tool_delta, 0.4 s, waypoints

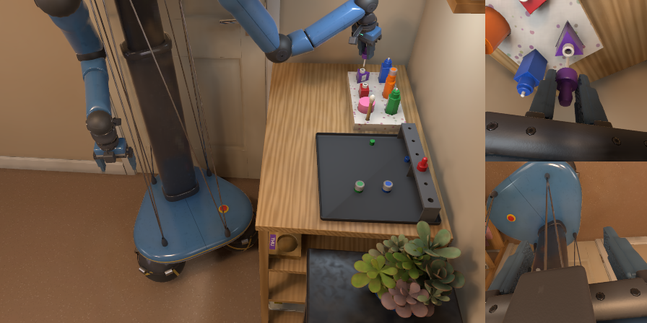R -474 1014 967, -4 99 13, -100 -3 -6, 94. L 421 847 1346, 20 96 18, -63 -1 78, 27. Base. Camera 1821, -3 72 69, 100 5 0

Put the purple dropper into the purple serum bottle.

R500500500 L508500518500500499491 B500500500
